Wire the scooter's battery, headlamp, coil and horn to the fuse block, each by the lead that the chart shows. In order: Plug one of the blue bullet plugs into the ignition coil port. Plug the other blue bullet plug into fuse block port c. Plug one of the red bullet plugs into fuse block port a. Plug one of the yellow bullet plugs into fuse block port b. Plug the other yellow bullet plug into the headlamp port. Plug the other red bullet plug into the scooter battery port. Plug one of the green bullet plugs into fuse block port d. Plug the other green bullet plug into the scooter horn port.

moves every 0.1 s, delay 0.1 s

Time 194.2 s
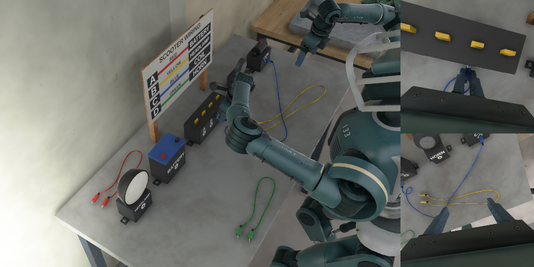C546 R595727563485598515568500573088e673694575 L518769529474595516554500584011e527703447

L490500506
L489500507
hold
hold
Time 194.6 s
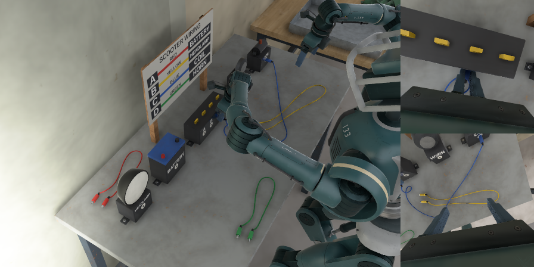C546 R596727563485598515568500573088e673694575 L517769530475596516554500584011e528703448

hold
L497500502
L501500500
L502500499
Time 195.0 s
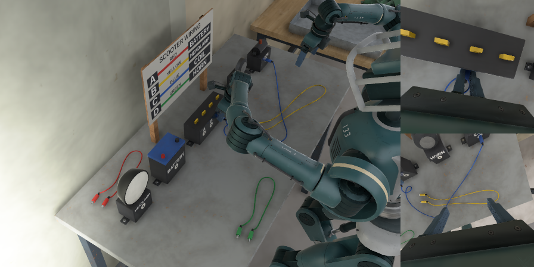C546 R595727563485598515568500573088e673694575 L517769530474595517554500584011e527703447

hold
hold
L502499500500500499514
hold
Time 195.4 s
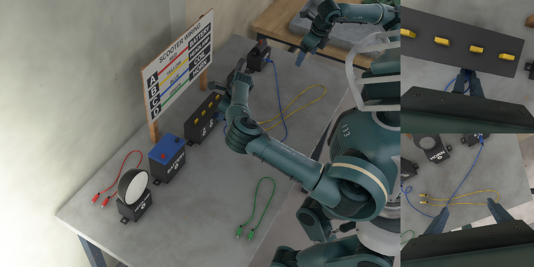C546 R595727563485598515568500573088e673694575 L517769530474595517554500584012e527703447

hold
hold
L500499499
L503492498
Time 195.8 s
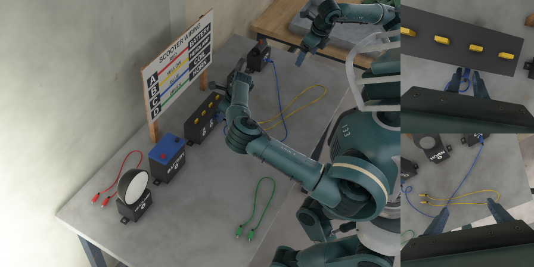C546 R595727563485598515568500573088e673694575 L518769530474595517554499584025e527702447

L506483496
L511475493
L514473491
L510483494
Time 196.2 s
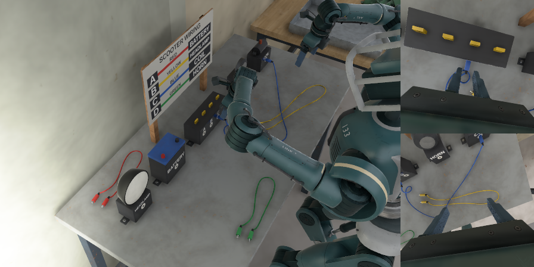C546 R595727563485598515568500573088e673694575 L522759527474595518554499584025e526696444

L503495498
hold
hold
L500500500
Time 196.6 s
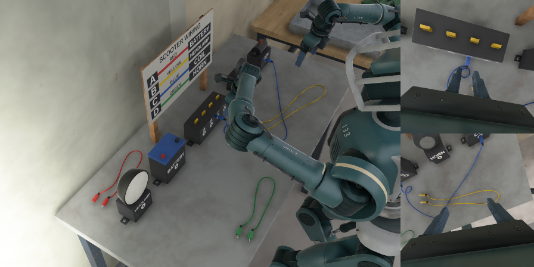C546 R595727563485598515568500573088e673694575 L523758526474595517554499584025e527696443

R500496500e500496500 L500496500e501494500
R500488500e500489500 L500489500e501486500
R500481500e500482500 L500481500e501481500
R500476500e499479500 L501475500e501479500
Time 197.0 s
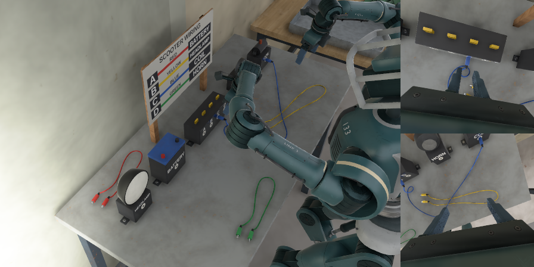C546 R595722563485598515568500573088e673689575 L523753526474595517554499584025e527690443

R500476500e499479500 L500476500e500479500
R500478500e500479500 L500479500e500479500
R500480500e500479500 L500480500e500480500
R500480500e500480500 L500479500e500480500
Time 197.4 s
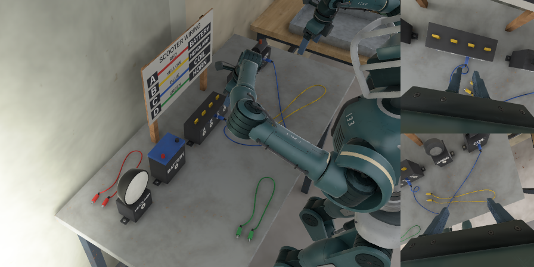C546 R595712563485598515568500573088e673679575 L523742526474595517554499584025e527681443

R500481500e500481500 L500481500e500480500
R500481500e500481500 L500481500e500480500
R500483500e501481500 L500483500e500481500
R500488500e502483500 L500488500e499484501
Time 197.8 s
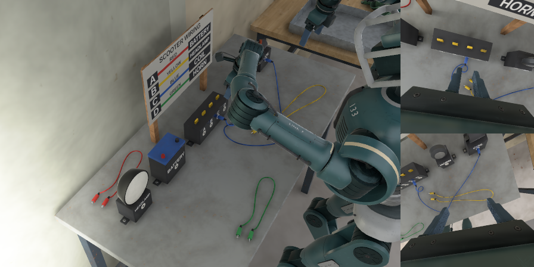C546 R595703563485598515568500573088e673671575 L523734526474595517554499584025e527672443

L500495500
hold
hold
hold
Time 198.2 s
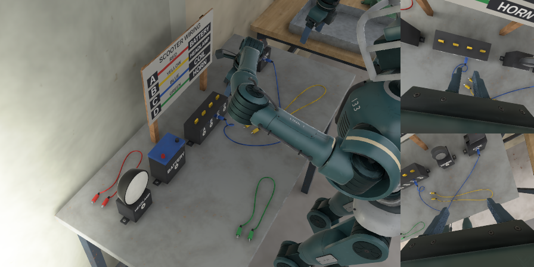C546 R595702563485598515568500573088e673669575 L523733526474595517554499584025e527670443

hold
hold
B500503495
B499508486
B498514477
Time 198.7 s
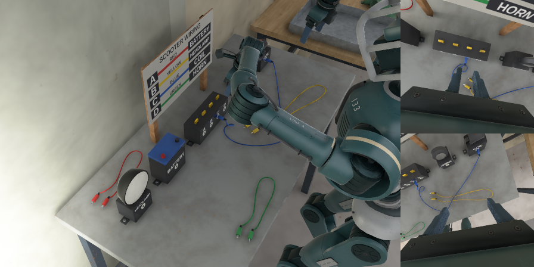C546 R596702563485598515569500573088e675669573 L523733527474595517555499584025e526670444

B498519470
B498524462
B498528455
B497531451
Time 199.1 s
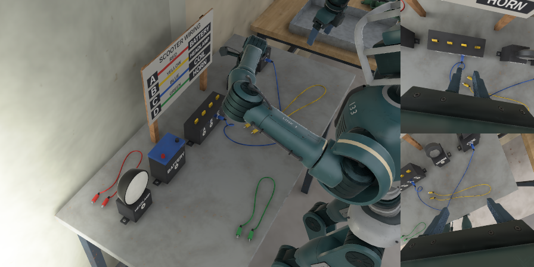C546 R604702558486598516576500565088e684669558 L528733530476595520563499578025e521670447

B497533448
B497535444
B497535442
B498535443
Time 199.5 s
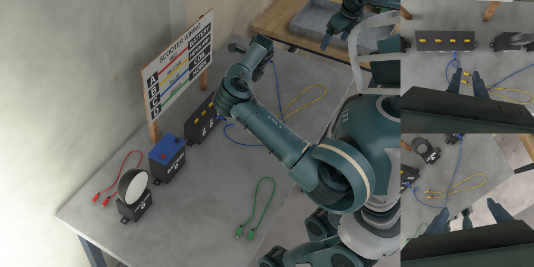C546 R615702548489598518586500552088e694669535 L535732533480595524575499566025e515670453

B498535444
B497533446
B497530451
B498526457
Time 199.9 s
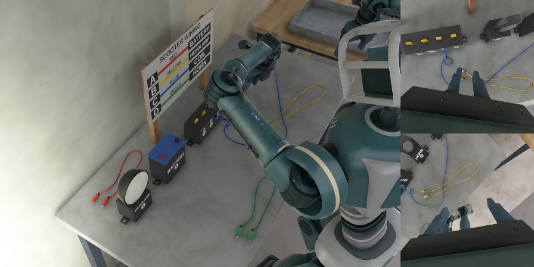C546 R625702536493598520593500536088e700669511 L543732535484595527585499553025e511670459

B498523463
B498518471
B499513479
B499507488
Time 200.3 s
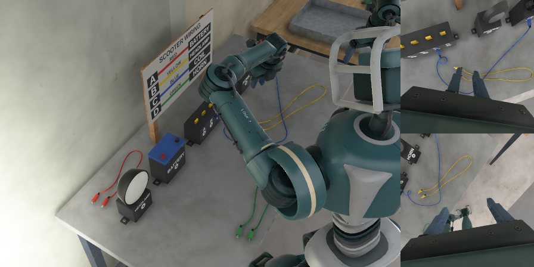C546 R630702528495598521596500526088e702669496 L549732536487595528590499543025e508670463

hold
hold
hold
hold
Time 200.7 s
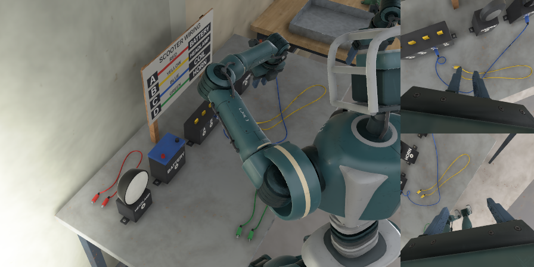C546 R631702528495598521597500525088e702669495 L550732536488595529591499542025e508670464

L492499494500499500500
L484498487500497500500
L473496478500491500500
L465495471500484500500
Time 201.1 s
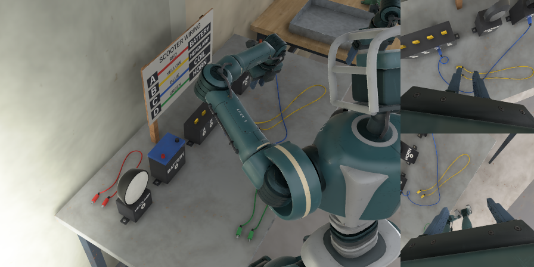C546 R631702528495598521597500525088e702669495 L545732532486595528589499546025e502668459

L462496469500482500500
L461496469499481500500
L462495469499481500500
L461495468499481500500
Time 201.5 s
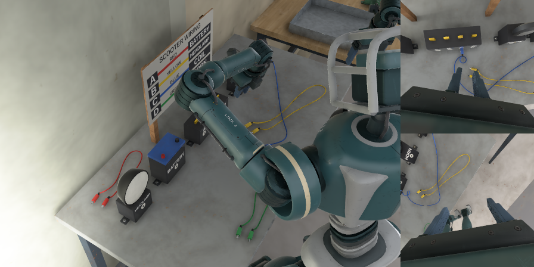C546 R630702528495598521597500525088e702669495 L528730518480595523573499568025e489666448

L461495468499481500500e479493470
L462495469500481500500
L462495469500481501500
L461496469499481501500
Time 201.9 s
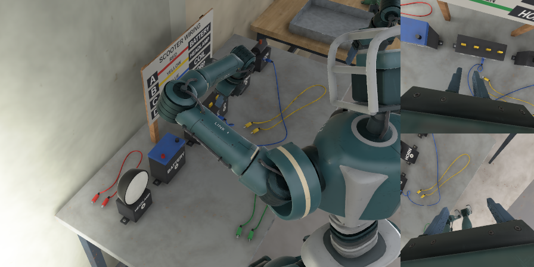C546 R630702528495598521597500525088e702668495 L510728505474595517550499586025e480664434

L461496469499481500500
L461495468499481500500
L461495469499481500500e488501467
L461495469500481500500
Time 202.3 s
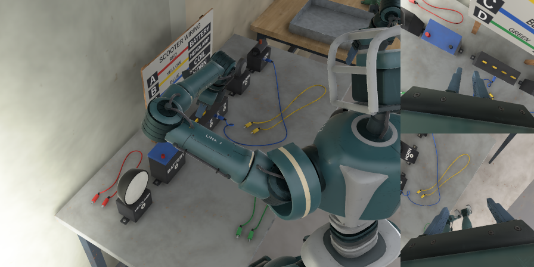C546 R630702528495598521597500525088e702668495 L493726491470595508523499597025e473665419

L462496470500482501500
L461496470499482501500
L459496471499481500500
L459497473500481500500
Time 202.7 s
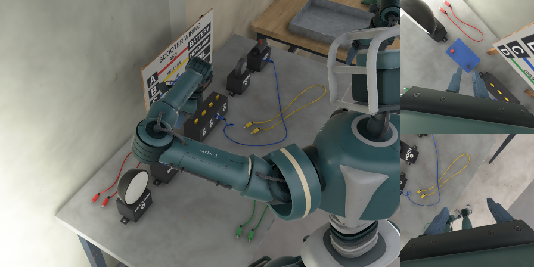C546 R630702528495598521597500525088e702668495 L475724478469595499495499600025e469669405

L458498474500481500500e497507476
L457498475499481501500e499504482
L456498477499482501500
L455499480500482500500
